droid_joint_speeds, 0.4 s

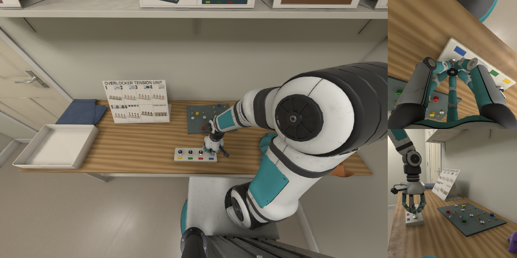R joints -19 6 145 0 29 -52, 351 99 75, 0 0 -100, 33 94 0, 23, tips 0 -19 146, 18 -6 146, 12 16 146, -11 16 146, -18 -6 146. Torso joints 668. Camera 13 191 782, 57 3 -82, 5 -100 0

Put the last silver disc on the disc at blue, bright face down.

[0.00, 0.02, 0.00, 0.00, -0.02, 0.00, 0.95, 0.000, 0.000, 0.000, 0.000, 0.000, 0.000, 0.000, 0.000, 0.000, 0.000, 0.000, 0.000, 0.000, -0.003, 0.001, 0.000]
